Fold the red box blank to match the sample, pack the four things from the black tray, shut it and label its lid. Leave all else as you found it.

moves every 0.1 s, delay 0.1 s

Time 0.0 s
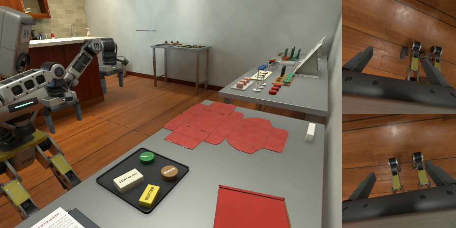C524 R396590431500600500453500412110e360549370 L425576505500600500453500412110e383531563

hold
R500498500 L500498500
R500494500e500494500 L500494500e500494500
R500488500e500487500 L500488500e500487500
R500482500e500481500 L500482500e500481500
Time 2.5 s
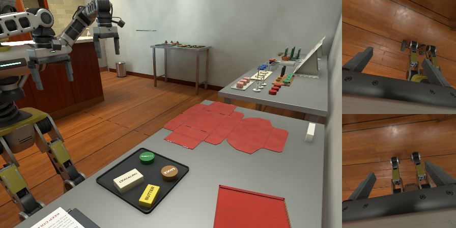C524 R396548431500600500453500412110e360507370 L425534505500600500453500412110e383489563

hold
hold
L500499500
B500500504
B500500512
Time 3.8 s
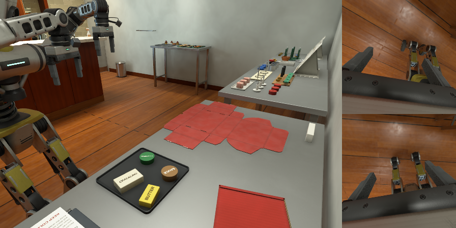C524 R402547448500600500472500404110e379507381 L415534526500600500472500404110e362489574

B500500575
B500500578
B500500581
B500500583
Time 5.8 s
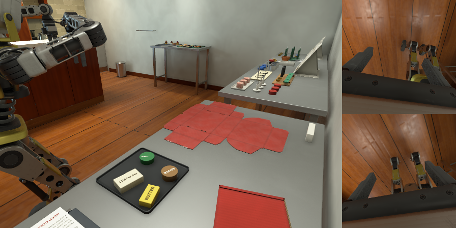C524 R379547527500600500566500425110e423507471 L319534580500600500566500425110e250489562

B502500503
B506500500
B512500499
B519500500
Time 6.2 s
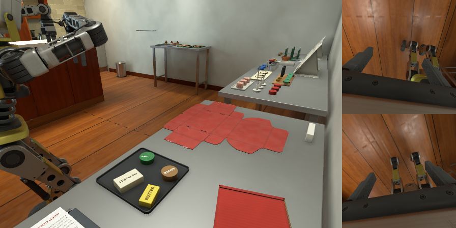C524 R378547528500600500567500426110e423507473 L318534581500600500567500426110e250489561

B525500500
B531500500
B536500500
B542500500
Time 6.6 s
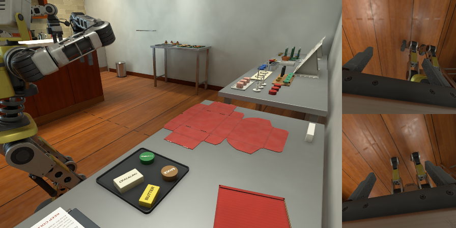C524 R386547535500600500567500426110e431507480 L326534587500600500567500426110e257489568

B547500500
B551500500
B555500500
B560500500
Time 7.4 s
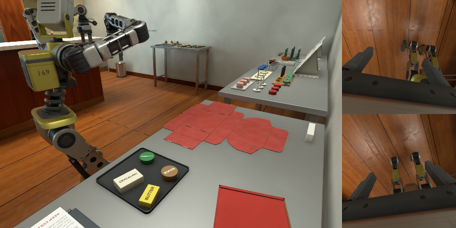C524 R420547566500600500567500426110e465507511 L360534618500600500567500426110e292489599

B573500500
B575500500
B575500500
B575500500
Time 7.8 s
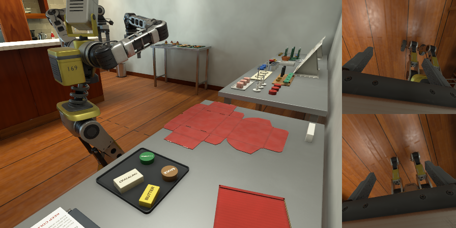C524 R443547587500600500567500426110e488507532 L383534639500600500567500426110e315489620

B575500500
B574500500
B573500499
B571500499
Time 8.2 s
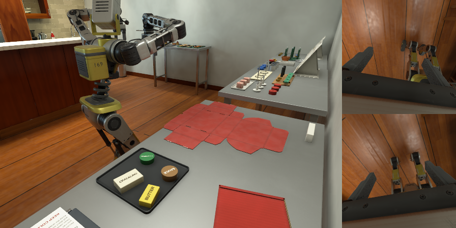C524 R467547608500600500567500426110e512507553 L407534661500600500567500426110e338489641

B568500500
B565500500
B562500500
B558500500
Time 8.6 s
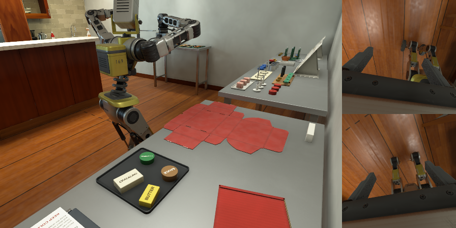C524 R489547628500600500567500426110e534507573 L429534681500600500567500426110e360489661

B553500500
B549500500
B544500500
B539500500
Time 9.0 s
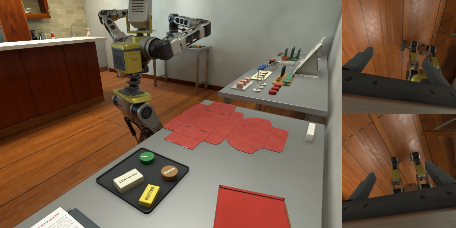C524 R506547643500600500567500426110e551507589 L446534696500600500567500426110e378489677

B534500500
B528500500
B522500500
B516500500
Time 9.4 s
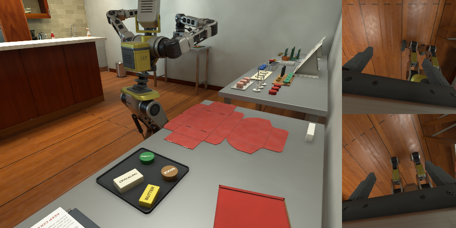C524 R517548653500600500567500426110e562507599 L458534706500600500567500426110e389489687

B509500500
hold
B500500496
B500500491
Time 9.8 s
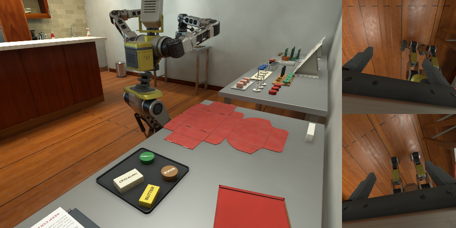C524 R521548656500600500567500426110e565507602 L461534709500600500567500426110e392489690

B501500484
B501500478
B500500471
L501499500 B500500465
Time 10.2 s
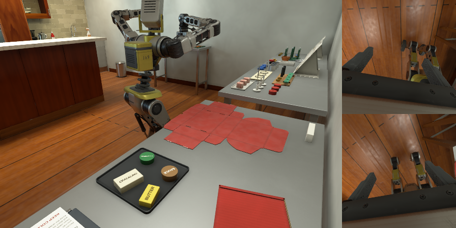C524 R523547654500600500564500423110e566507597 L466534709500600500564500423110e396489693

B500500459
R501500500 L501500500 B500500454
B500500449
B500500443
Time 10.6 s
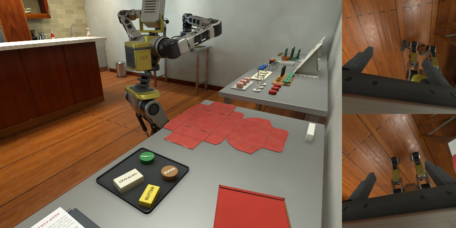C524 R530547646500600500554500416110e565507585 L479534708500600500554500416110e408489699

B500500438
B500500434
B500500430
B500500427
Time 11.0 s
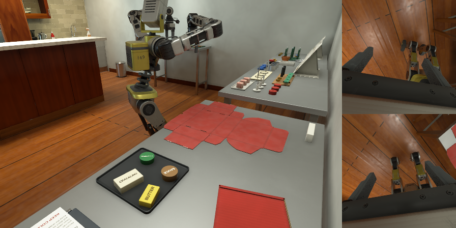C524 R538547633500600500538500408110e562507566 L499534703500600500538500408110e428489707

R500500499 L501500499 B500500423
B500500420
B500500418
B500500416
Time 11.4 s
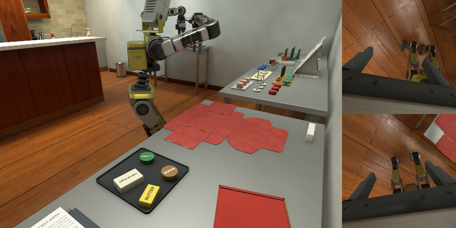C524 R544547614500600500516500401110e552507544 L522534691500600500517500401110e454489712

B500500415
B500500414
B500500413
B500500413
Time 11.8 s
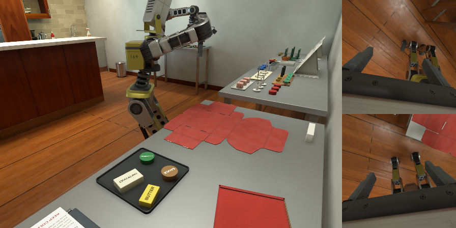C524 R546547593500600500491500400110e537507523 L544534672500600500491500400110e483489710

B500500413
B500500414
B500500416
B500500418
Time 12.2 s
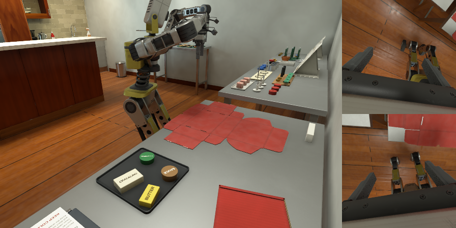C524 R543547571500600500466500406110e515507506 L561534648500600500466500406110e512489700

B500500420
B500500423
B500500427
B500500430
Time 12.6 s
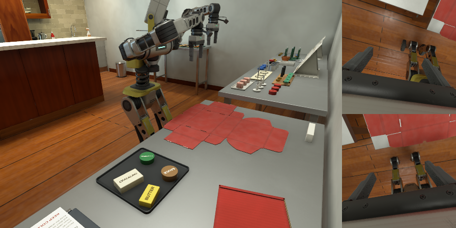C524 R535547552500600500445500417110e493507495 L571534623500600500445500417110e535489685

L500500501 B500500434
B500500438
B500500443
B500500448
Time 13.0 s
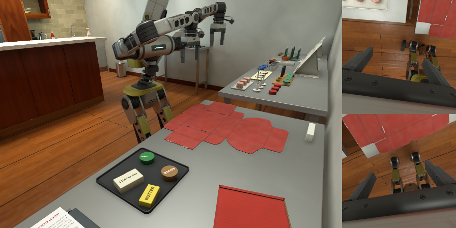C524 R525547538500600500429500429110e472507491 L574534601500600500429500429110e551489669

B500500454
B500500459
R501500501 B500500465
L500500501 B500500471
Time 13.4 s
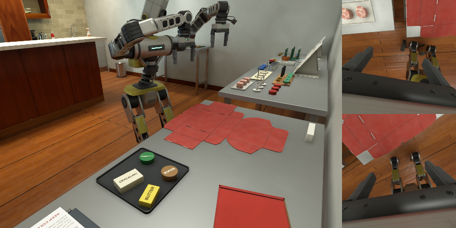C524 R516547530500600500420500440110e457507490 L574534585500600500420500440110e561489655

B500500478
B500500484
B500500490
hold
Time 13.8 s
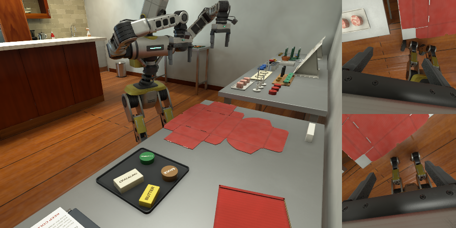C524 R511547526500600500416500446110e450507491 L573534577500600500416500446110e565489648

hold
R500501501502501500460 L500500500499500500460
R501503504512509501460 L500503499497498502460
R503505508523517502460 L499506498494496503460
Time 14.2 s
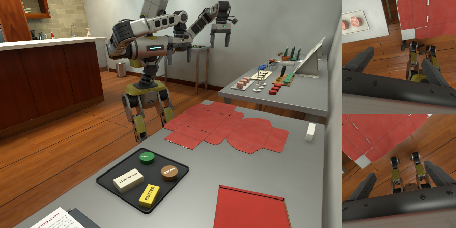C524 R511548526500600501415500447096e449508491 L573534576500600500416500446093e565489648

R505505508529522504465 L499507496492495504460
R505503507530522505500 L499507495491495505460
R505501507530522506500 L498508494491495506460
R505501507530521507500 L497508493490494506500
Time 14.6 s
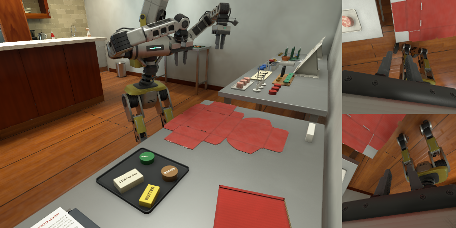C524 R513549529501593538404511475035e446518487 L572537575495599489420489441030e568496652

R505499506530520508500 L497508491490494506500
R505498504530520509500 L496508490491495507500
R506497502530519510500e485526495 L496508489492495507500
R507496501530518511500e486526497 L496507489492495507500
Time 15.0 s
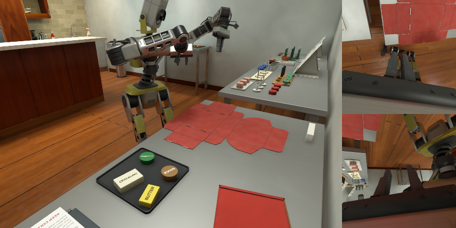C524 R515549532509568573400503509035e441531483 L571540571487596474426473438000e571506655

R506495500530516512500 L496507489493496507500
R506495499531515513500 L496507488493496507500
R506496497531515514500 L495508488494496507500
R507496495531514514500 L495507488494496507500
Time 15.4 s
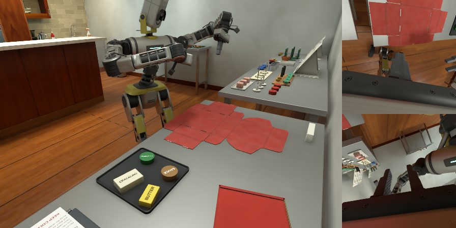C524 R517547532521533592407476529035e435543483 L569543566479590463434459437000e574514656

R506494495531512514500 L496506488495497507500
R506494494532511515500 L497506488496497507500
R505495492532510516500e485524506 L497506489497497507500
R505497490532509516500e484523507 L496506490496497506500
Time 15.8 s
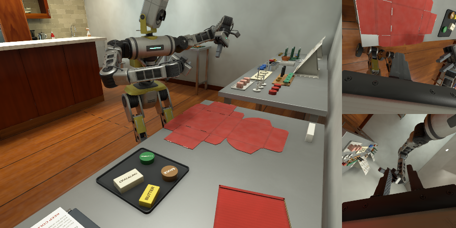C524 R520545530536495593422444527035e429556485 L567546561472585455442448437000e576520655

R505496489532507516500e485523508 L496506489496497507500
R504495489532506516500e485523509 L496506488496497507500
R504497487532505516500e484521510 L497507488497497508500
R504499486533504516500e484520511 L496507488497497508500
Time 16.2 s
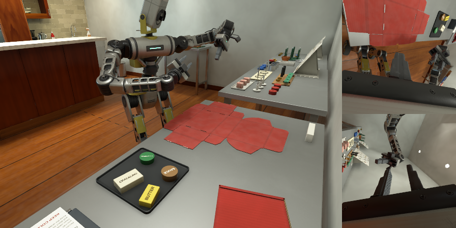C524 R522543525551464578441420501035e422565488 L566549557466579449451439438000e577524654

R503500485533503516500e484518511 L496508487497497508500
R503499485533502516500 L496508487497497508500
R502501485533500517500 L496507487497496509500
R501503486533499517500 L496507487497496509500
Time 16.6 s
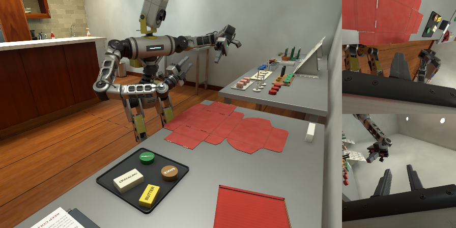C524 R524543519565445553460416463035e416573492 L564552551459572444461431439000e579529651

R500504484533498516500 L496508486498496509500
R499505484533497515500 L496509486498496509500
R498506485533496515500 L496508485499496509500
R497507487532495515500 L496508485499496509500
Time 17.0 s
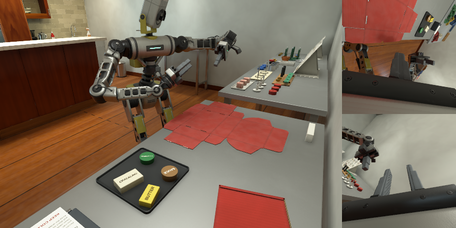C524 R524544512578443527480437425035e409578497 L562555545453564440475425439000e581537649

R496509487533494515500 L497509484500496509500
R495509487533493514500e483501506 L497510484501495508500
R493510488533492514500e483499505 L496510483502495508500
R492511490533492513500e483500507 L495510482503496508500
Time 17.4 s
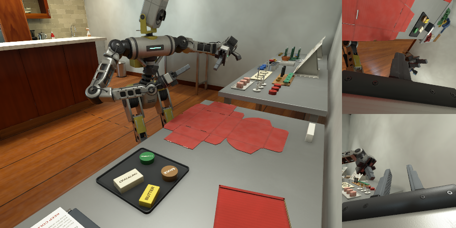C524 R522548507588453508498478402035e402580501 L561559539449558437489422438000e582547643

R490513492534492512500e483501509 L495511481504496508500
R489515492534492511500 L495511481504496506500
R487517492534493510500 L496510482505497505500
R486518493535494508500 L496510483505497504500
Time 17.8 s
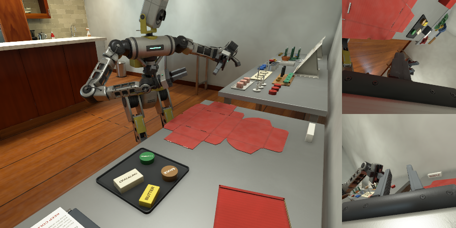C524 R518553503595468500509529405035e394580504 L559564531446555436501425434000e583555635

R485519494536494507500 L496511482506496504500
R485520494536495506500e484507519 L495512480508496503500
R484522494535496506500e487518532 L495514477510495503500
R482525494536497506500e488521538 L495516475511495502500
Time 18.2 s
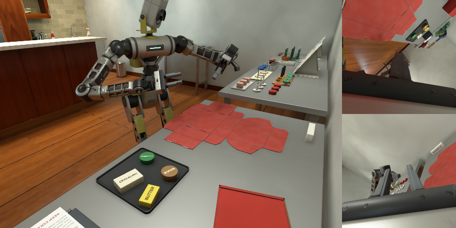C524 R512561500598481494511574433035e387582510 L557569523446558439509432427000e583559625

R479529495536498507500e484511531 L495517474512494500500
R478533497535498509500 L495518473514493498500
R476538501533495512500 L494520471515492496500
R474543505531491515500 L494524469517491494500
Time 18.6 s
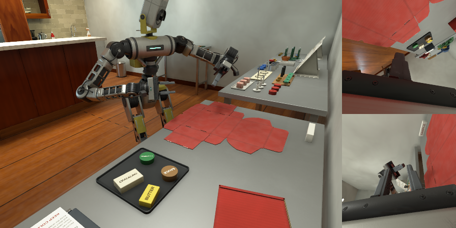C524 R503574498600495492503598480035e379586523 L555576512451568446516447417000e583562610

R469550509527487519500 L494530470518490491500
R466554513521485520503 L495536473518489488500
R468554516509487510500 L497546481514491490500
R475553516498491497500 L498554489509494493500
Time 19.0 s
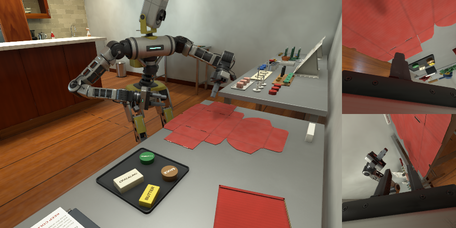C524 R490594502597521511477596518038e370578524 L552588499467586461523467409000e579561590

R483551516490495485500 L499556496
R487548515485498478500 L500553499e492517503
R492535512486500482500 L501544501e494514504
R497516506492501491503 L500530500e496509504
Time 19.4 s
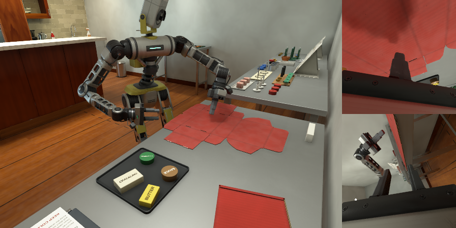C524 R481616508598506519492599507038e376592545 L552611496474591466526473407000e574567586

L500516500e497506501
L500506500500500499500
hold
hold
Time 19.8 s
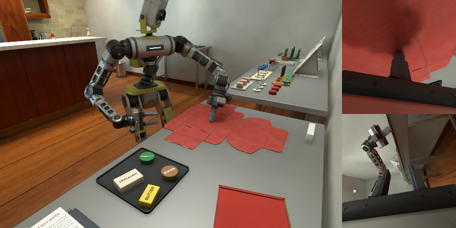C524 R481620510598500517501600500041e380595550 L552619496475590466526472408000e573570587

hold
hold
R501501500 L483505499
R501501501 L466506497
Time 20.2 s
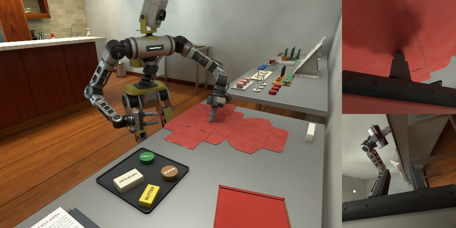C524 R481620510598500518500600500041e380595549 L552619496475591466527472408000e573570587

R501501501 L453506496
R501501501 L455506497
L470506498
hold
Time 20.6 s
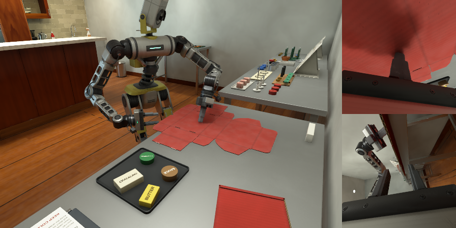C524 R481620511598500518500600500041e380595550 L536619494476591465526472408000e569572583

hold
L496506502
hold
hold
R500500500 L498496503
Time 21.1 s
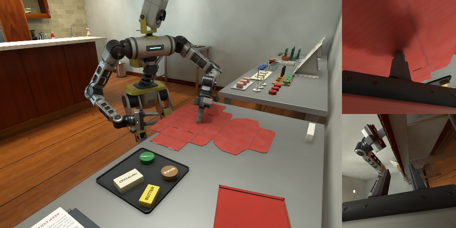C524 R481620511598500518500600500041e380595550 L535619494476591465526471408000e568573582

R501500500500500500497 L500485505501500502540
R505500499 L509467512502497505540e514487509
R510499498500499500500 L518455520503494509540e520482517
R512500497 L524458526505490516520
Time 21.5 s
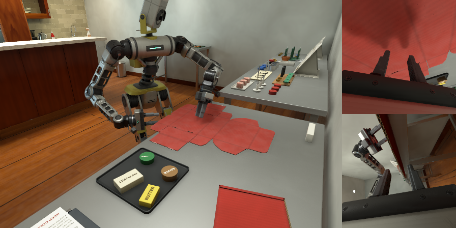C524 R483620510598500518500600500038e380595549 L537610498472590466530475408052e571571584

R512500496500499500496 L527469528508488522500
R512501497 L528475529509486525500
R512500497 L529475529509485525500
R511500497 L529474528509485525500
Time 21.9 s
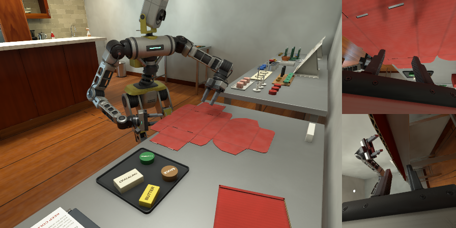C524 R488620509598500519500600500034e384597547 L548596510451581468551498414060e578567596

R511500496500500500496 L529474527508486525500
R511500496 L529474527508486525500
R511500497500500500497 L529476526509486524500
R507500499 L526485518508486523500
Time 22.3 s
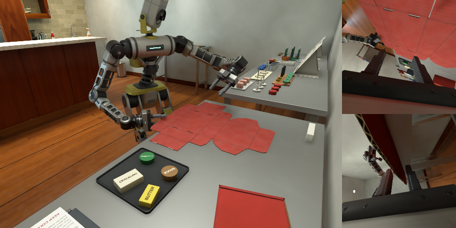C524 R493620507598500519500600500027e388599544 L561585522431564465564529429060e581565608

R502500499500500500497 L523495509508487522500
L521500504507487522500
R500500500500500500497 L521501503507487521500
L522502504507487521500
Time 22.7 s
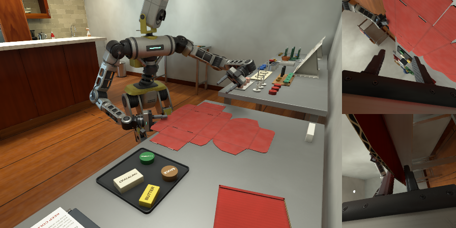C524 R494620507598500519500600500021e389599544 L571582526421544456562557446060e581565614

R500500500500500500497 L522502504508488521500
L522501504508488521500
R500501500500500500497 L522501504507487521500
L523501504507487521500
